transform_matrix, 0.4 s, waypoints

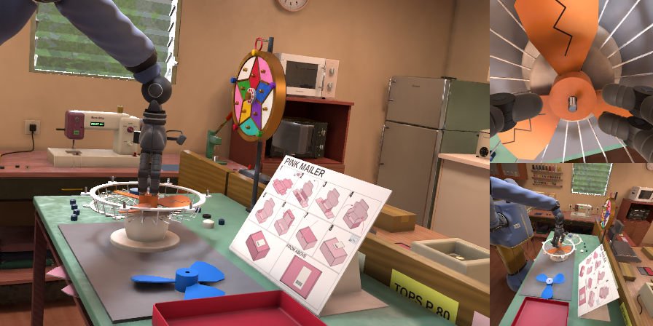R 686 -95 1008, 0 0 -100, -7 -100 0, 53, tips 0 -38 162, 15 37 164, -15 37 164. Base. Camera 639 -1498 1333, 20 97 -16, 98 -19 10
matrix: 0.998 -0.069 -0.002 0.686 -0.069 -0.998 -0.004 -0.095 -0.001 0.004 -1.000 1.008; gripper: 0.053; thumb: 0.000 -0.038 0.162; index: 0.015 0.037 0.164; middle: -0.015 0.037 0.164
base: 0.000 0.000 0.000

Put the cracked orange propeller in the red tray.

matrix: 0.998 -0.070 0.000 0.686 -0.070 -0.998 -0.002 -0.095 0.000 0.002 -1.000 0.985; gripper: 0.044; thumb: 0.000 -0.034 0.158; index: 0.015 0.033 0.160; middle: -0.015 0.033 0.160
